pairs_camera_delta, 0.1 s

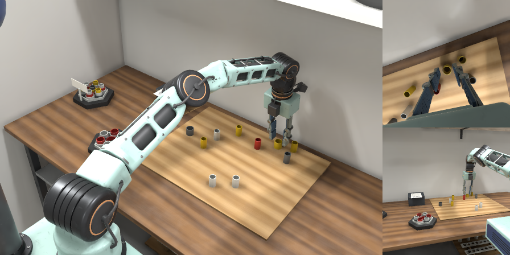R 292 29 1385, 10 72 68, 72 42 -55, 39. Base. Camera 907, 1 -80 -60

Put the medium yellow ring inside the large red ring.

position x=+1 y=+2 z=+2 rotation rx=+0.2 ry=+0.1 rz=-0.3 | base forward=+0 left=+0 turn_left=+0.0
